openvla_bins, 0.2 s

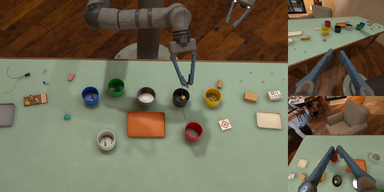R 165 -53 1433, 15 97 17, -98 17 -12, 8. L 439 -365 1892, -51 86 -1, -82 -49 29, 23. Camera 2422, 3 -47 -88

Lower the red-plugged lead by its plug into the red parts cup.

142 141 122 130 127 128 12 128 128 128 128 128 128 48
